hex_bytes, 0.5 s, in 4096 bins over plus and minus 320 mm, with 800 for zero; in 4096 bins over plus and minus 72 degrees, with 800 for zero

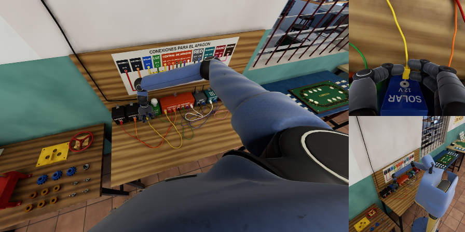R -233 842 564, -6 100 -3, -94 -6 -34, 7, tips 0 -17 158, 15 10 160, -15 15 160. Base. Head -20 54. Camera 878, 0 81 58, 100 0 0

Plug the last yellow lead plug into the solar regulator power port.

7B67FF7FE800800800FFF800800800800800800800800800800800800800800
